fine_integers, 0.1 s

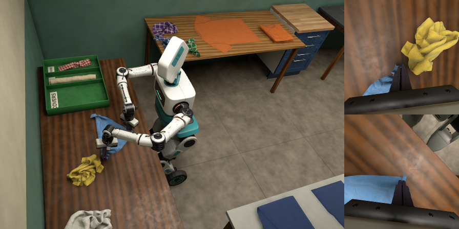R 380 81 14, 0 0 -100, -55 83 0, 1. L 590 249 43, 17 0 -98, 98 -1 17, 2. Base. Camera 686 1254 1606, -31 -59 -74, -93 34 12
37995,8127,1383,-9054,30077,34,101,58977,24924,4255,21396,21204,1845,192,0,0,0

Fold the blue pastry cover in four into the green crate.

38187,7750,1928,-9221,29915,-104,0,58925,24774,4897,21369,21177,1912,0,3,0,0
